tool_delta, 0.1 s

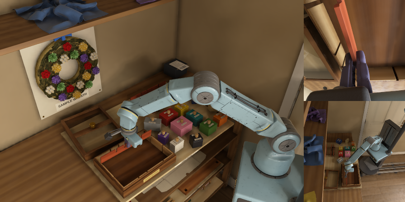R -110 913 889, -10 99 5, 64 11 -76, 4. Camera 1015, 0 60 80, 100 0 0

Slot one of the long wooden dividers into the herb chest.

R500502503499498502496
